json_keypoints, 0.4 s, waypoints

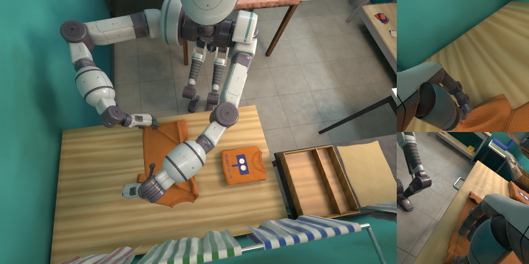R 645 -217 819, -1 0 -100, -40 92 0, 41, tips 21 27 153, 30 89 155, 6 88 154. L 996 -135 836, 0 1 -100, -41 91 1, 0, tips 20 -61 149, 34 -64 153, 5 -62 152. Base. Camera 952 138 1814, -33 -5 -94, -25 97 3
{"right": {"points": [645.4, -216.7, 938.5, 656.8, -245.0, 818.5, 632.2, -188.9, 818.6], "thumb": [20.8, 27.1, 152.9], "index": [30.2, 89.2, 154.7], "middle": [5.6, 88.3, 154.4]}, "left": {"points": [996.1, -135.8, 956.4, 991.8, -125.6, 836.5, 1000.0, -143.9, 836.3], "thumb": [20.4, -61.0, 149.2], "index": [34.1, -64.3, 153.3], "middle": [5.4, -62.2, 152.5]}, "base": [0.0, 0.0, 0.000]}

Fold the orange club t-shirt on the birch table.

{"right": {"points": [650.2, -220.4, 934.4, 661.9, -249.1, 814.4, 637.0, -192.4, 814.4], "thumb": [21.6, 26.7, 153.1], "index": [29.8, 89.7, 154.3], "middle": [5.6, 88.7, 154.4]}, "left": {"points": [996.1, -135.7, 956.3, 991.8, -125.5, 836.4, 1000.0, -143.8, 836.3], "thumb": [25.7, -82.3, 138.2], "index": [28.5, -47.4, 145.3], "middle": [6.3, -55.8, 149.2]}, "base": [0.1, -0.2, 0.000]}
